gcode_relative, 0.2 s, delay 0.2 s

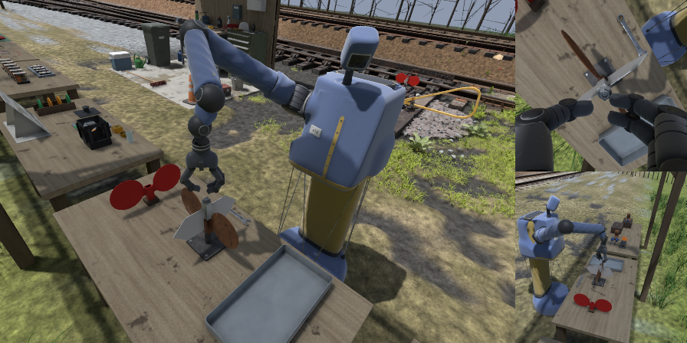R 731 -159 303, 1 0 -100, -77 64 0, 22, tips 0 -23 159, 15 21 160, -15 21 160. Base. Camera 1203 503 945, -63 -54 -56, -68 73 6

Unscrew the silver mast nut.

G91 G1 X0.0 Y-0.4 Z-4.3 A0.0 B0.0 C0.0 S21.6
